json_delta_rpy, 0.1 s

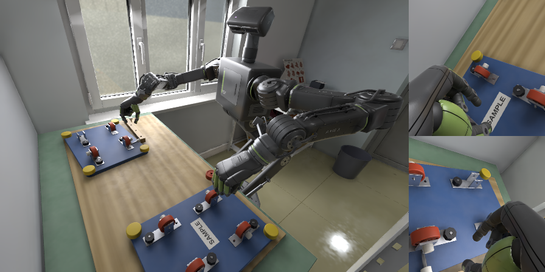R 565 -108 129, 3 3 -100, 93 -37 2, 17, tips 15 24 124, 16 69 125, 6 43 74, -10 40 66, -21 39 60. L 354 471 176, 0 0 -100, -97 26 0, 14, tips 15 -26 124, 15 -67 125, 6 -44 74, -9 -40 66, -21 -39 59. Base. Camera 577 765 565, -37 -77 -52, -92 39 8

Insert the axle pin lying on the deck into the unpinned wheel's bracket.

{"right": {"position": {"x": -2.6, "y": 3.3, "z": -3.0}, "rotation": {"roll": -0.2, "pitch": 0.1, "yaw": -4.3}}}
